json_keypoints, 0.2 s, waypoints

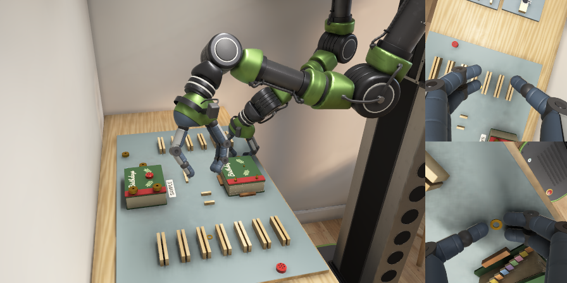R 381 -168 832, 3 -2 -100, -82 57 -4, 18, tips 0 -18 129, 12 17 130, -12 17 131. L 599 260 1086, -5 41 -91, 98 19 4, 39, tips 0 29 145, 12 -28 146, -12 -28 147. Base. Camera 726 867 1484, -21 -85 -48, -97 23 1
{"right": {"points": [377.8, -165.2, 951.9, 396.8, -178.4, 832.7, 365.9, -156.7, 831.3], "thumb": [0.0, -17.8, 129.2], "index": [11.5, 17.1, 130.5], "middle": [-11.5, 17.1, 130.5]}, "left": {"points": [604.9, 210.3, 1195.2, 628.5, 265.2, 1087.0, 570.2, 253.9, 1084.8], "thumb": [0.0, 28.7, 145.1], "index": [11.5, -27.9, 146.4], "middle": [-11.5, -27.8, 146.5]}, "base": [0.0, 0.0, 0.000]}

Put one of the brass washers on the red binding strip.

{"right": {"points": [377.9, -165.1, 951.3, 393.1, -175.5, 831.8, 369.5, -159.0, 830.8], "thumb": [0.0, -12.8, 129.2], "index": [11.5, 12.1, 130.5], "middle": [-11.5, 12.1, 130.5]}, "left": {"points": [605.0, 210.5, 1195.3, 628.5, 265.3, 1087.0, 570.4, 254.0, 1084.9], "thumb": [0.0, 28.1, 145.1], "index": [11.5, -27.6, 146.9], "middle": [-11.5, -27.5, 146.4]}, "base": [0.2, 0.1, 0.000]}
